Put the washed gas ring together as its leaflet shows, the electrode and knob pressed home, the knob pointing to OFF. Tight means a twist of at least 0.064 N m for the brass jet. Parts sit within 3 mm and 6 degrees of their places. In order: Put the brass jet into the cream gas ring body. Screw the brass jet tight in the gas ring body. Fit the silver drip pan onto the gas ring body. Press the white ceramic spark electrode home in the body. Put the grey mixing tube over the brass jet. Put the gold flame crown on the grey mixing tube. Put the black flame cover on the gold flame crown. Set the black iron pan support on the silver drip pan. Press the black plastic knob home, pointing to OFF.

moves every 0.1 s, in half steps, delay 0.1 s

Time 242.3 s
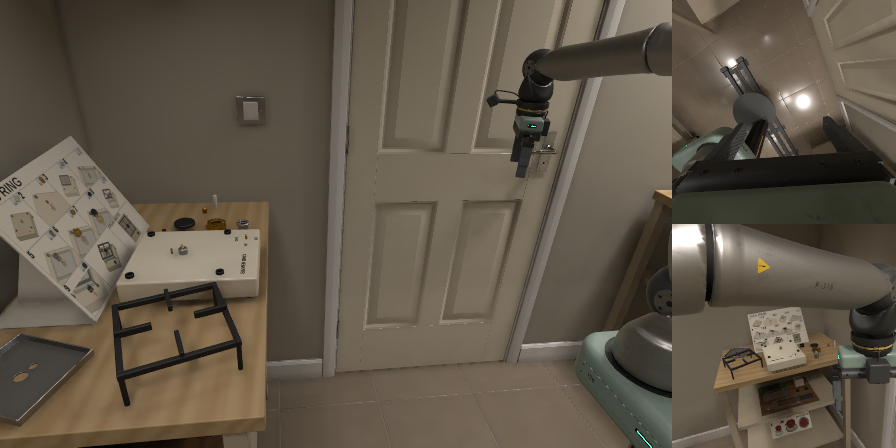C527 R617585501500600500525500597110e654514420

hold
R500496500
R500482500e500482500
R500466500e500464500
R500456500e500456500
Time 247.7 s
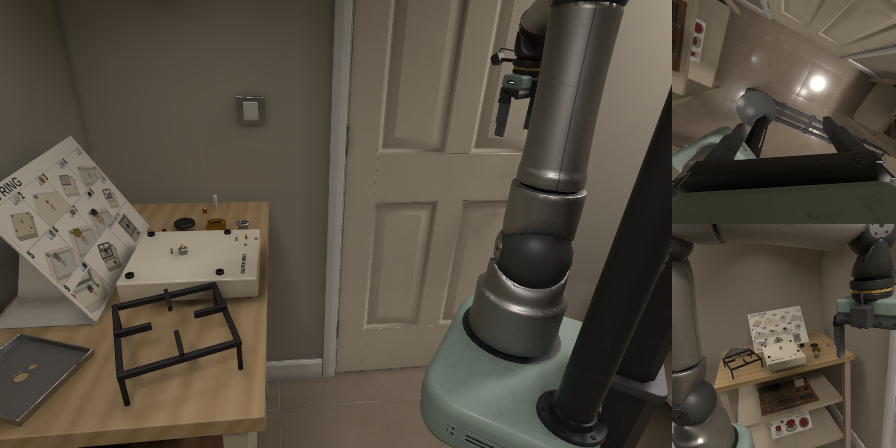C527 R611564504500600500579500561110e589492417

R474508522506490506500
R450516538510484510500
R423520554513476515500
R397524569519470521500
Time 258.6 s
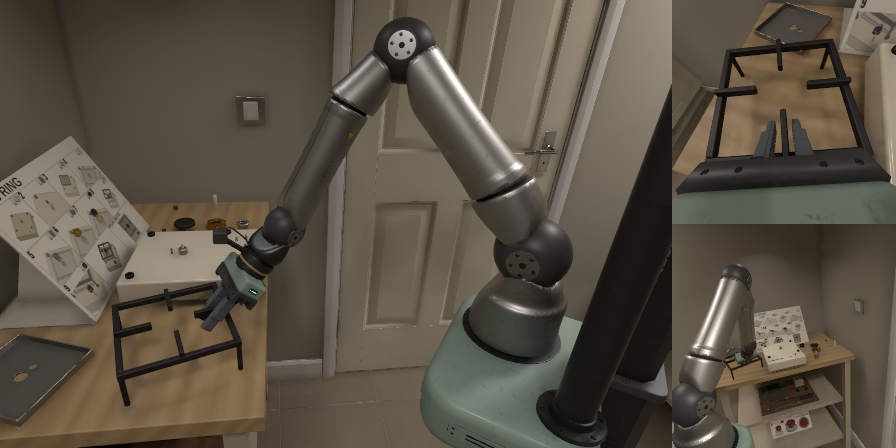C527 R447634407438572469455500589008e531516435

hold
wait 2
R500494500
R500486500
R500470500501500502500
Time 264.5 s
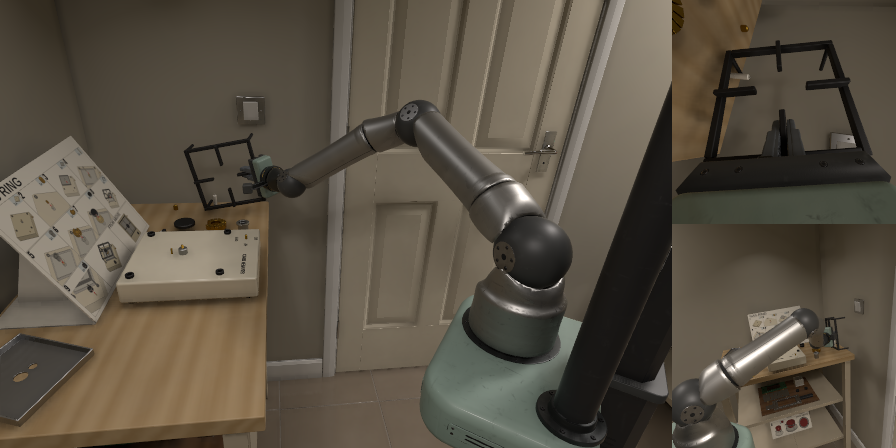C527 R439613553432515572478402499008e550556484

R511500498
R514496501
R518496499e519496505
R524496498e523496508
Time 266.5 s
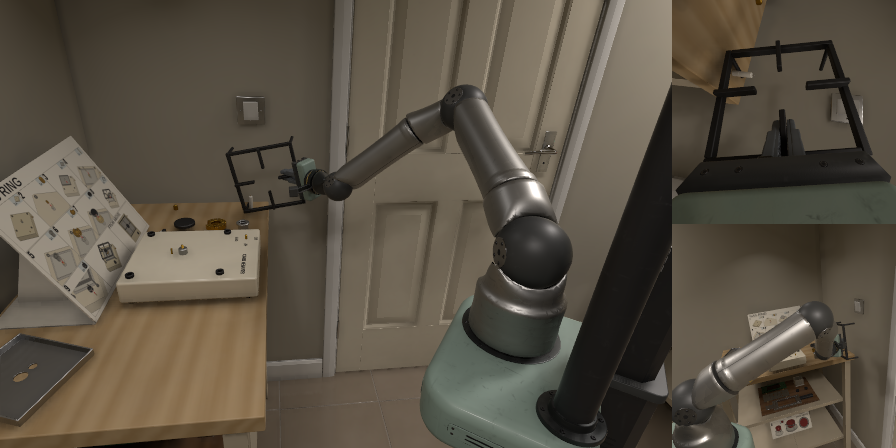C527 R470614553432515571478402499008e576547487

R527496498e523496500
R521498500e519500501
R513496499e514500501
R506496499e510502501
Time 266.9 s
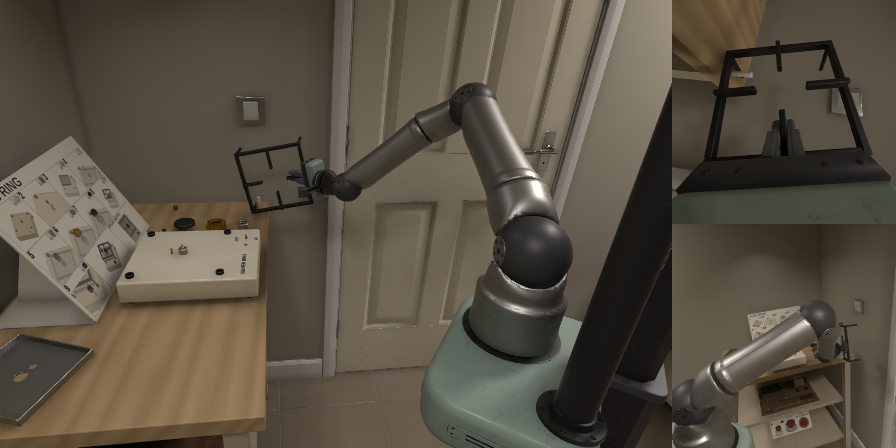C527 R475614553432515572478402499008e579546487

Re505502501
hold
R502496499
hold
R500492500
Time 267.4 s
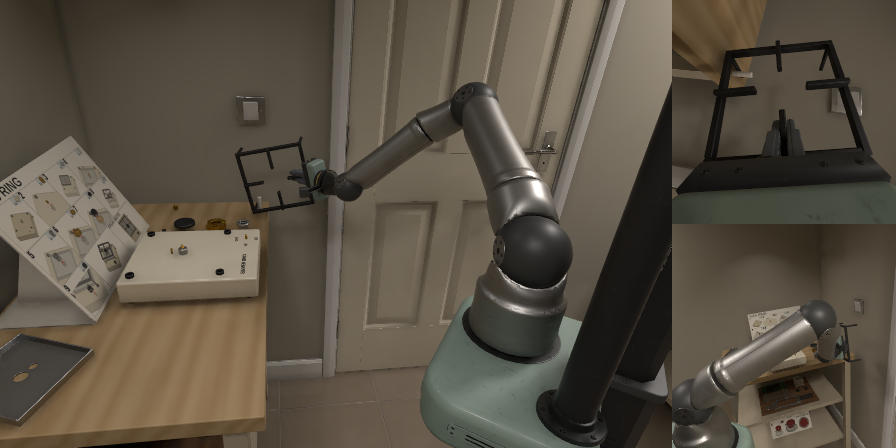C527 R475614553432515572478402499008e580546487

R497488499
R496478498
R495470496
R490462494
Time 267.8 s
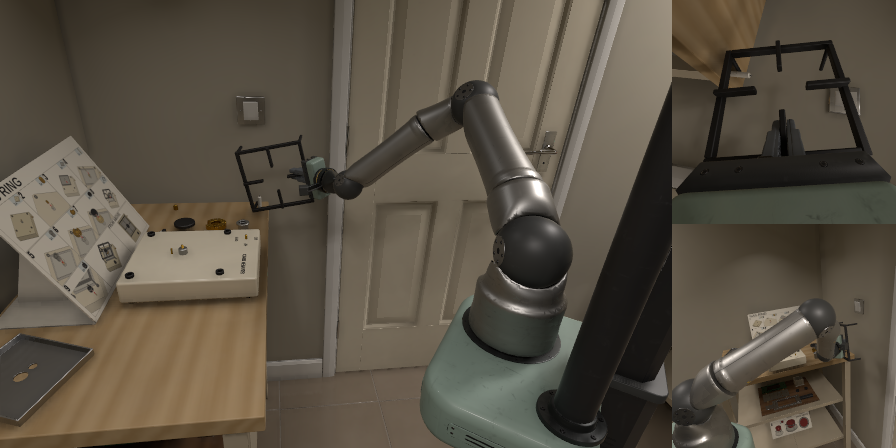C527 R475611553432515572478402499008e579543485

R478460494500502504500
R461464492
R443474489500504504500
R426484487501504502500
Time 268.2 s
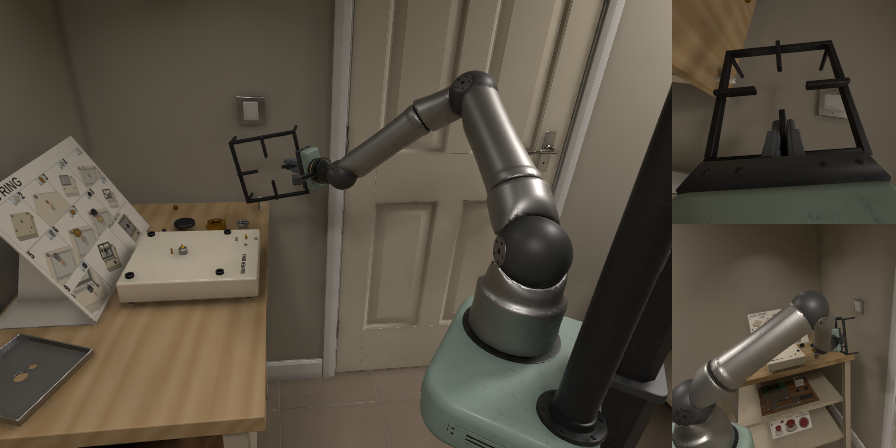C527 R468604551433515573478402500008e572539483

R409490486501504502500
R400492486500506504500e419524491
R400496486500506504500e415532489
R400498486500506504500e416536486
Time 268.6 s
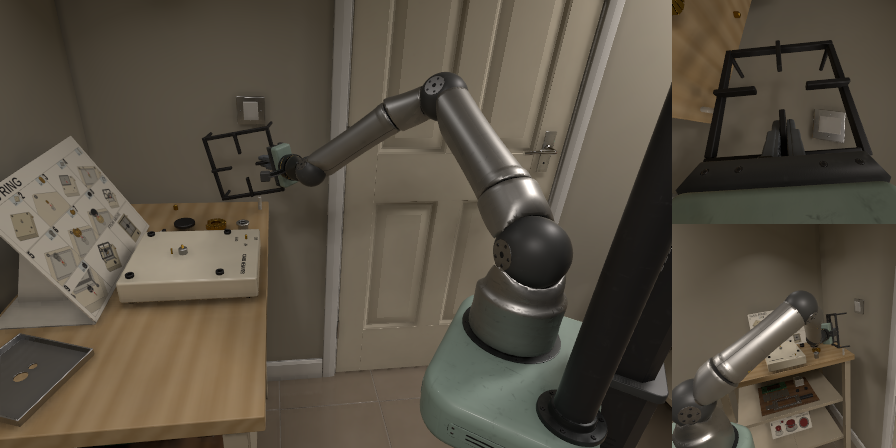C527 R448602548437516576478403501008e554543479

R400502486500506504500e415544484
R404506486502506503500e417548481
R414510487501506502500e425550478
R432510491e441546481
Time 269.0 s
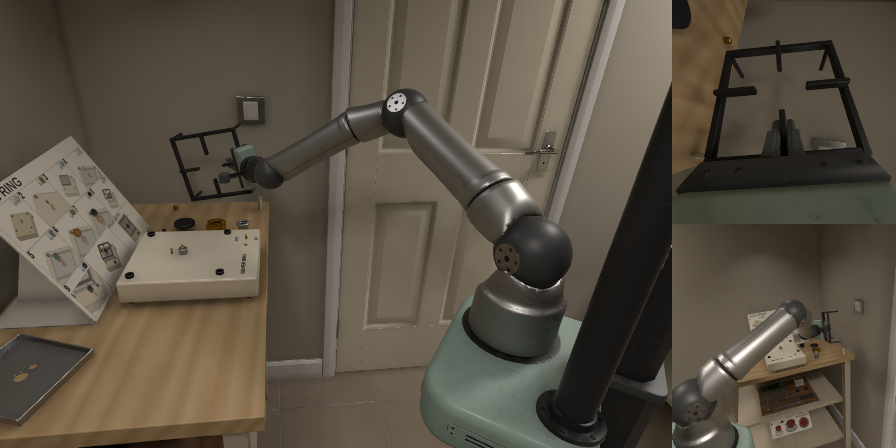C527 R426604545441516579478403503008e535553474

R452510493502502503500e458540487
R473508497
R489506497
R500502500
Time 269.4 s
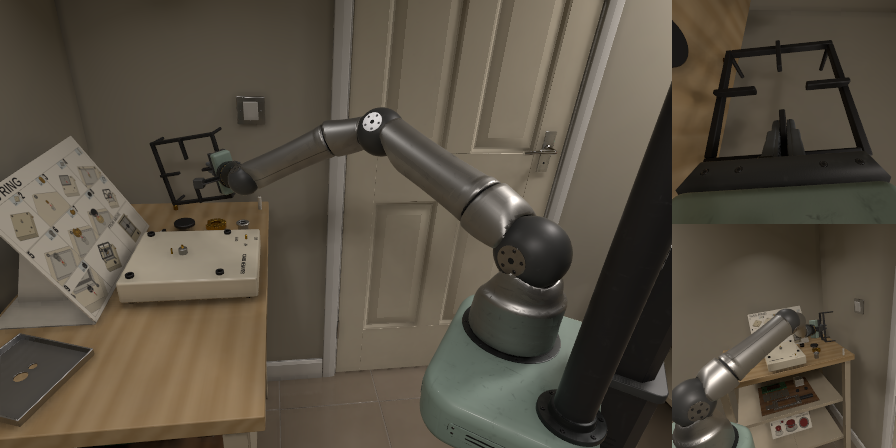C527 R416607544442516580477403503008e529559472

hold
hold
R500496500
hold
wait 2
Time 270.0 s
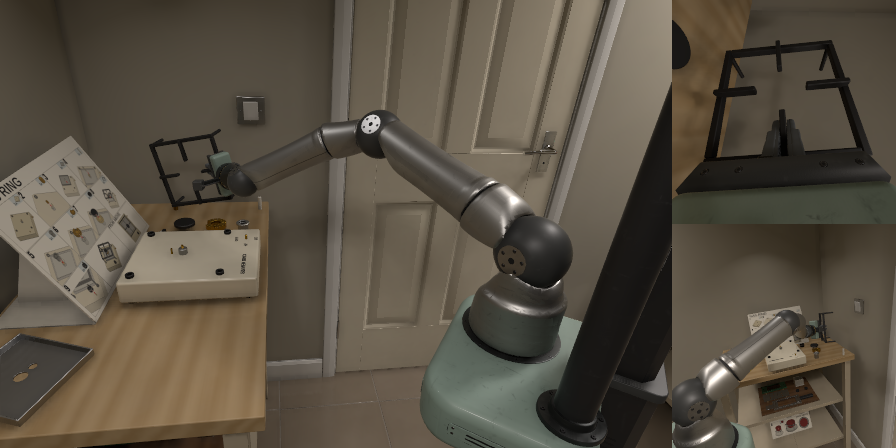C527 R416608544442516580477403503008e528559472

hold
R502494499
R502492499
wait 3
R500500500
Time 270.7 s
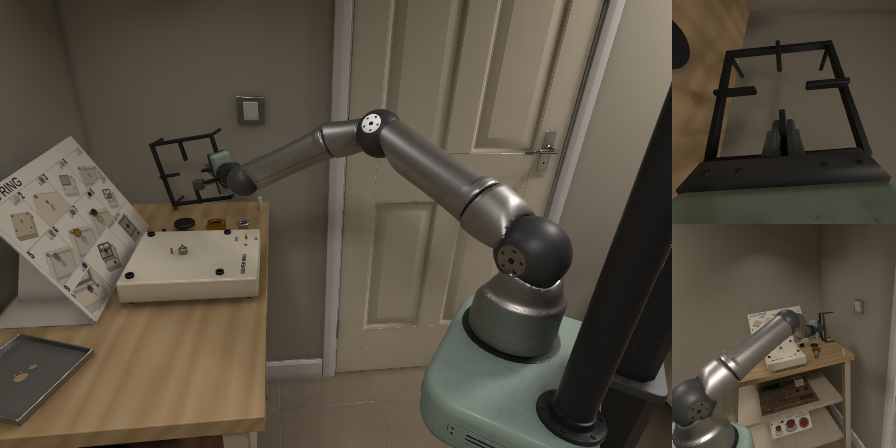C527 R417607544442516580477403503008e529559472

R500506500
R501512497
R501514497
R502516499
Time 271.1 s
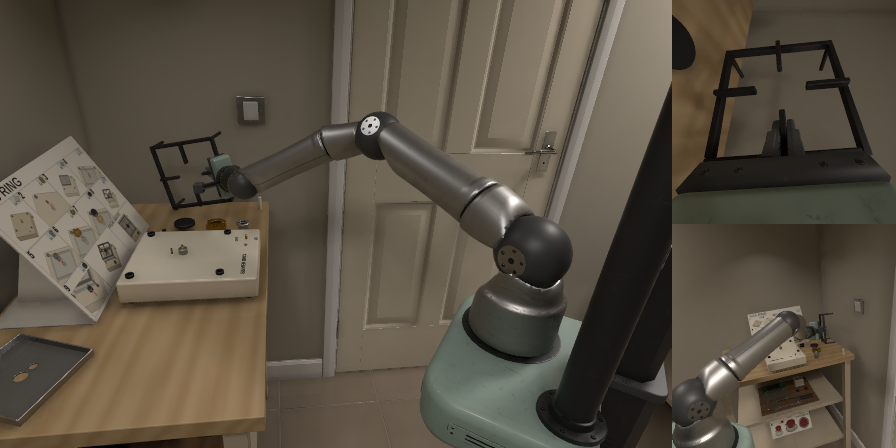C527 R416610543442516580478403503008e528561472

R503514501
R503510501
R504504500
R508500498
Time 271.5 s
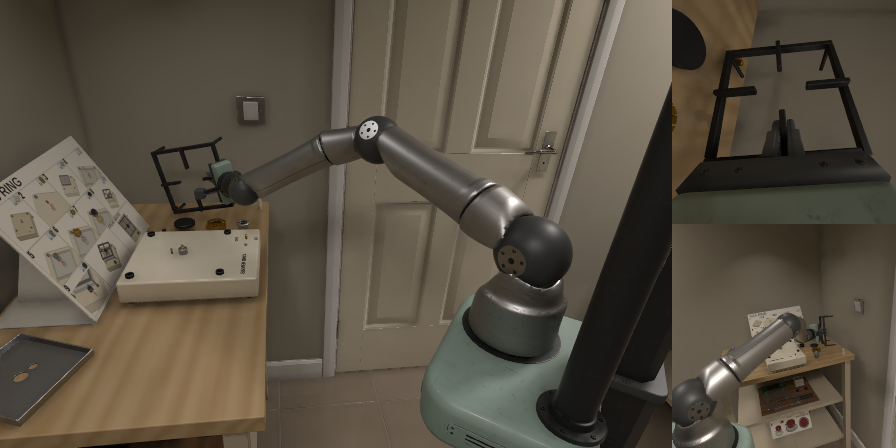C527 R417614543442516580477403503008e528563473

R512496497
R520496495
R530496496
R541494495
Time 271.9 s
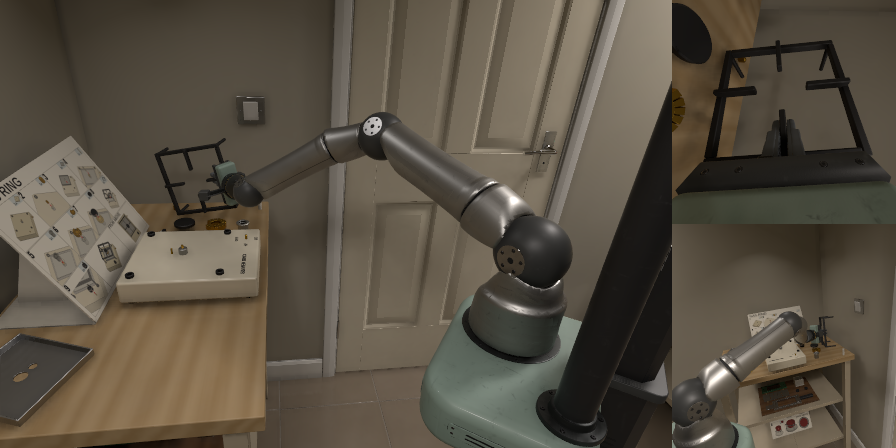C527 R422614543442516580478403503008e531560474

R546494492
R551496492
R553496492
R555496491
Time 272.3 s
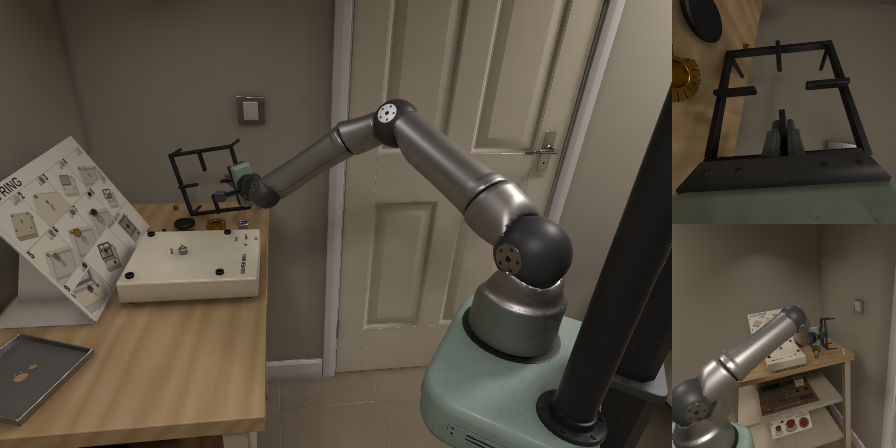C527 R433614541442516580478403503008e539553477

R554496490e539478512
R553496492e541480511
R553498492e537480509
R555496491e538478506
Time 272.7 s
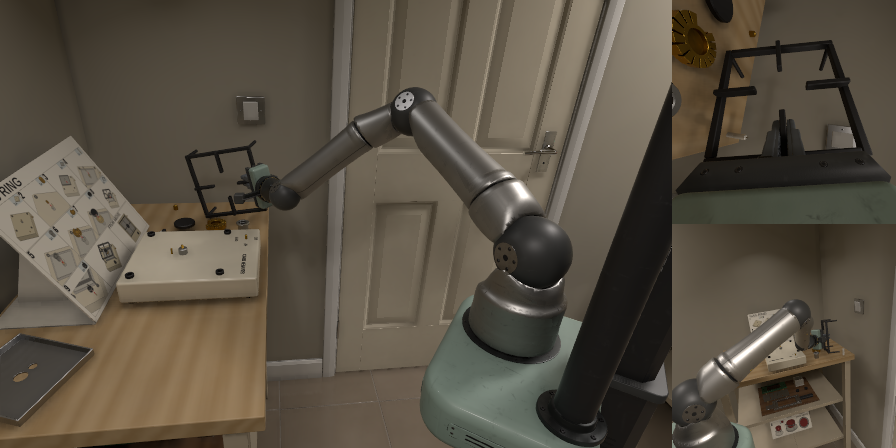C527 R445614539442516580478403503008e548547479

R555496491e538480506
R553496492e537480504
R553498492e534482503
R555496491e536482502
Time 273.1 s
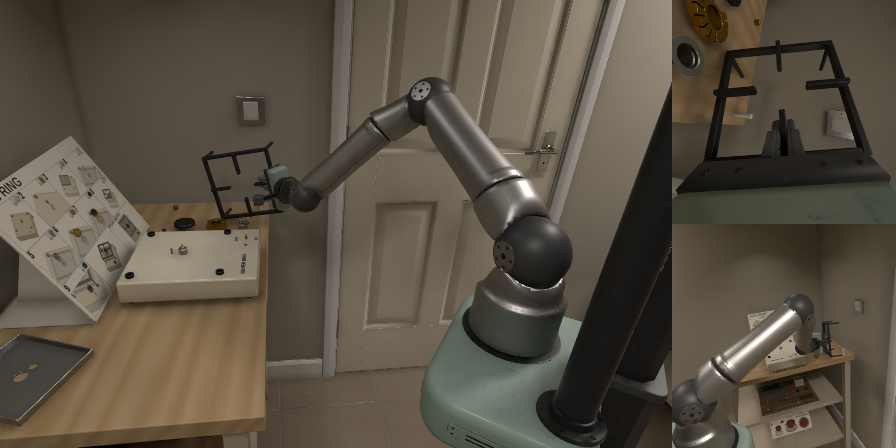C527 R457614537442516580478403503008e556542480

R555498491e536484502
R547496494e532486503
R539496496e526488501
R528498496e519494501
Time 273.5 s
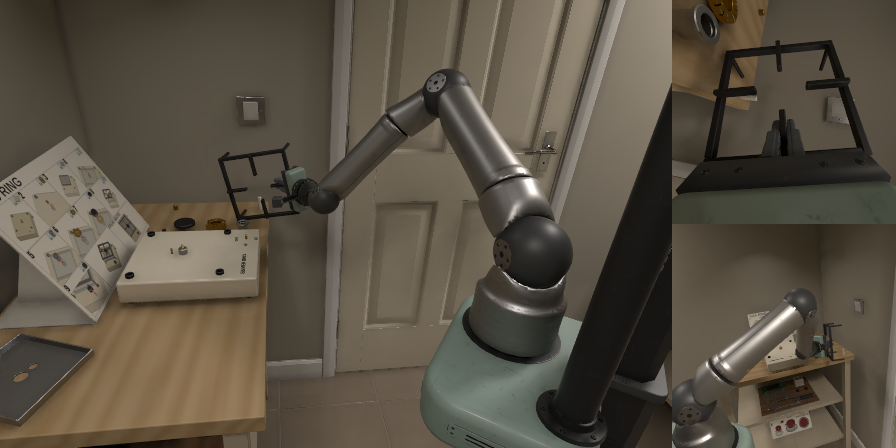C527 R468614536442516580478403503008e563538480

R519498496e513498502
Re505500501
hold
hold
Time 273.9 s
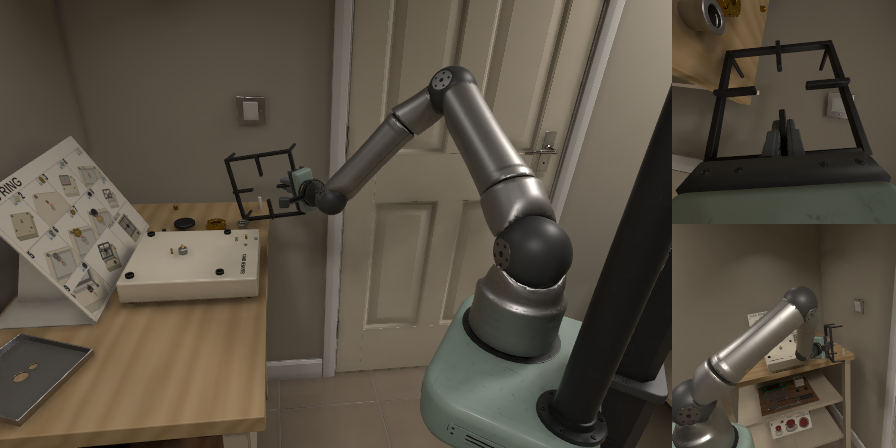C527 R470614536442516580477403503008e565538480

R502496499
hold
R496492498
R490486494
R477476488500498504500
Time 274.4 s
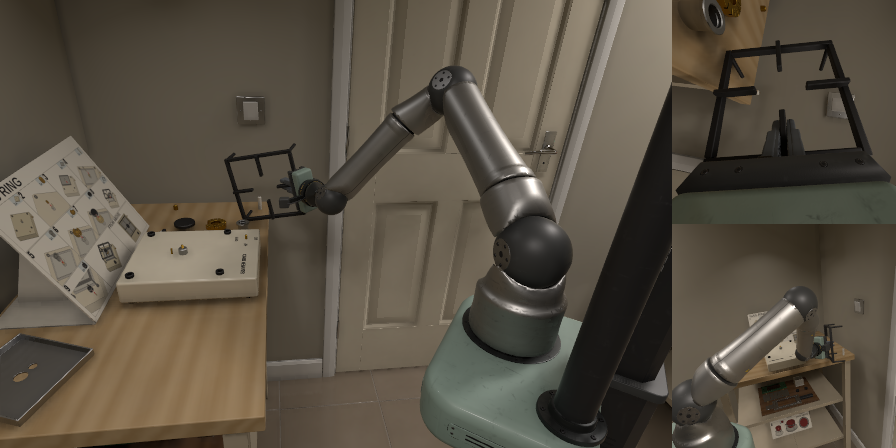C527 R470613535442516580477403503008e564537479

R461468481500494504500
R441460469502488503500
R425456462502484503500
R419458459502484503500e474494487
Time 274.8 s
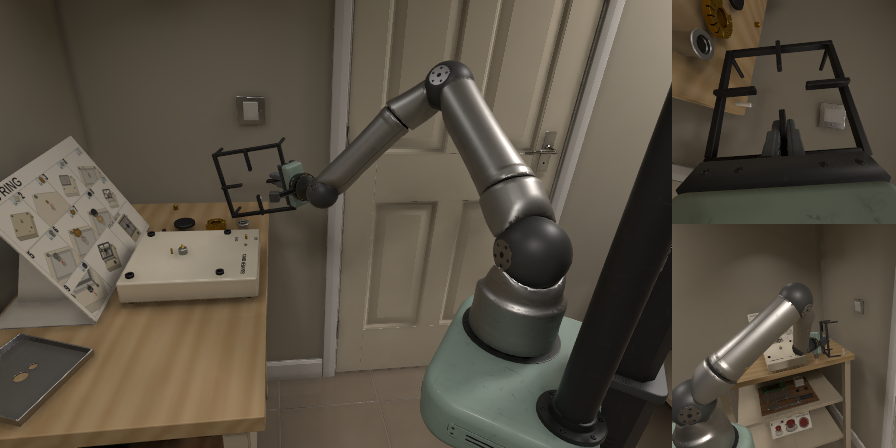C527 R459606530437516576477403502008e560534476

R415462457500482504500e472498488
R410470452500482504500e467506491
R410480452502482503500e462514494
R410492452502482503500e460522498
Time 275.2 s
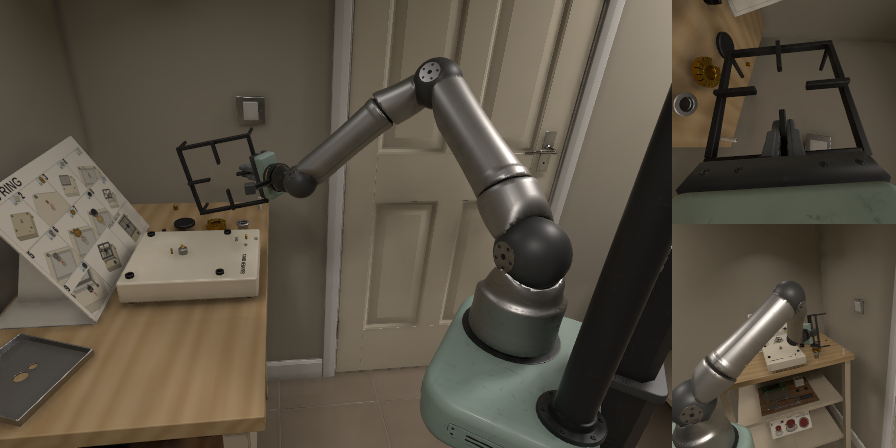C527 R440600520427516567477403499008e552535473

R410496452500482504500e456530500
R416500454500482504500e458530499
R429504460500486504500e462530499
R447508473500490504500e470530501
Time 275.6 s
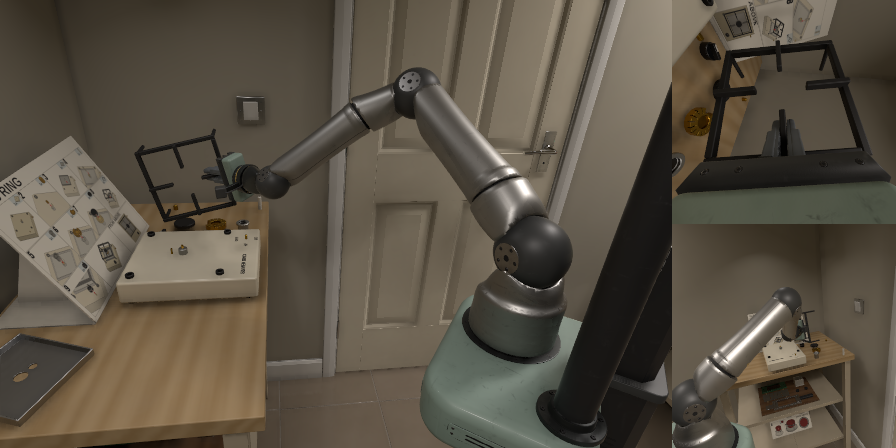C527 R420600509419515556478403495008e542540472

R466508481499492503500e480522502
R485506490e492514502
R496504498e498510504
R500502500500500504500e500508504
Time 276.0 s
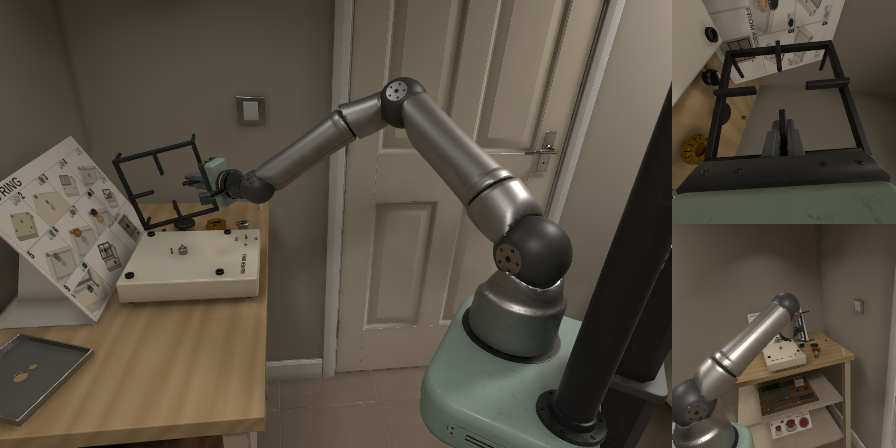C527 R414602506416516553478403494008e539544472

Re502504503
hold
hold
R501500502
R502506503
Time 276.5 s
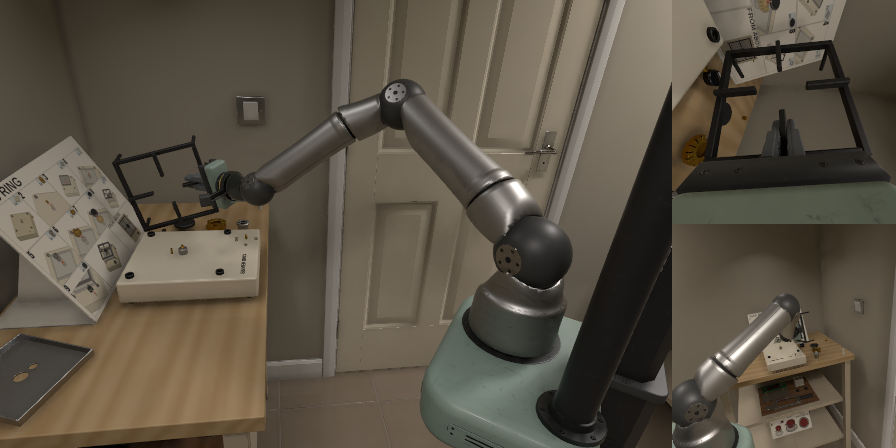C527 R414603506416515553478403494008e538544472

R502514503
R502518503
R501524502e497522511
R500526500499500503500e497524511
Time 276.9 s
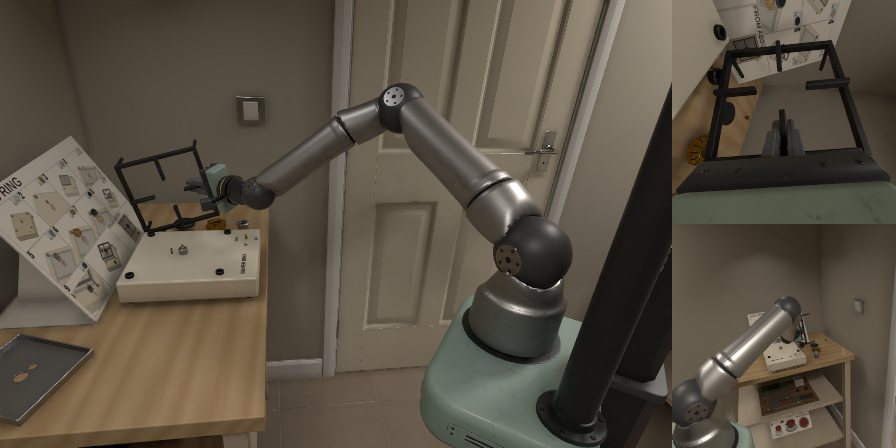C527 R414607507416515553479403494008e538547473

R500524500e498522508
R502516499e500518507
R502510499e501512506
R504506500e501508506
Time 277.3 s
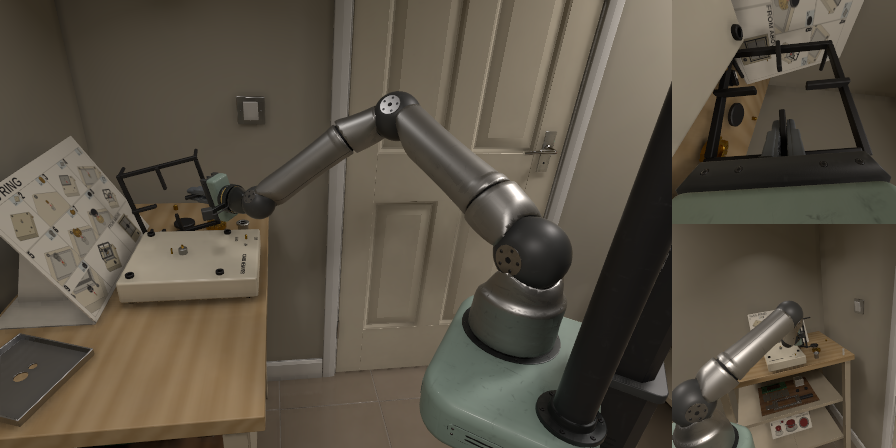C527 R414612507416516553478403494008e537551474

R507500500e506504506
R511496503e510500506
R518496503e516496507
R526496506e522494510
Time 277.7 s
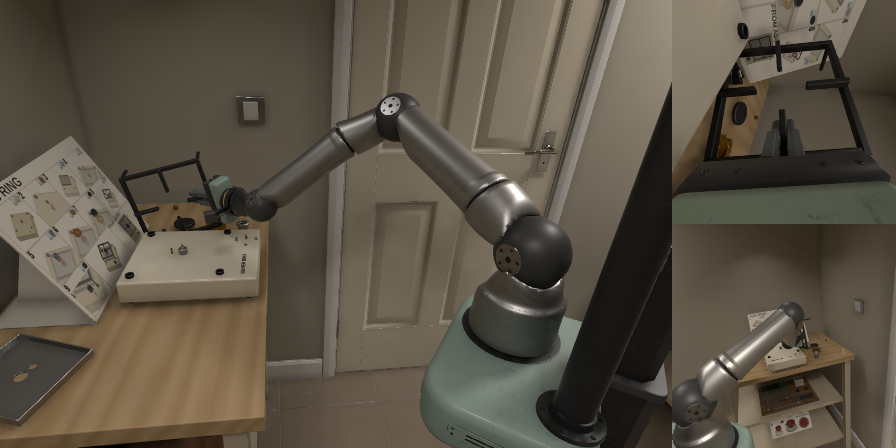C527 R416613507416516552478403494008e539550475

R535496508e528492512
R540496509e533490513
R545496511e536490514
R548496511e540488514
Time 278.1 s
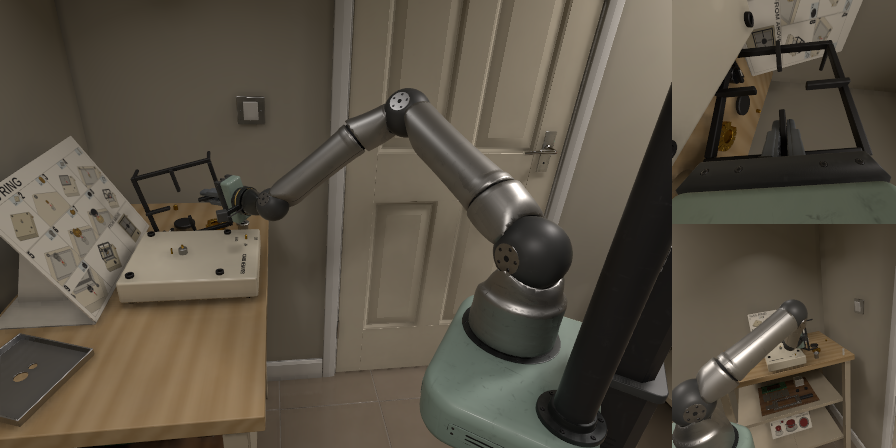C527 R424613509416516552478403494008e545548478

R550496510e540490514
R547496510e539490512
R543496510e536492510
R537496509e530494508
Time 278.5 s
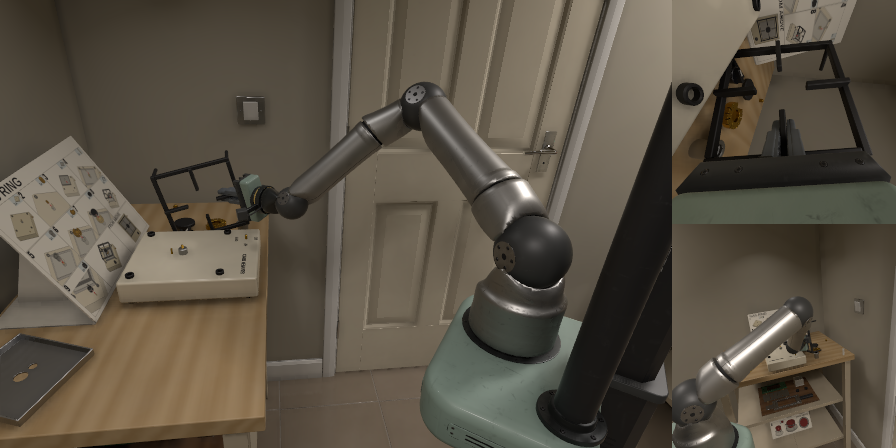C527 R435613512416516552478403494008e554545480

R527496507e522496506
R516498504e514498504
R508498502e507504505
Re505502504
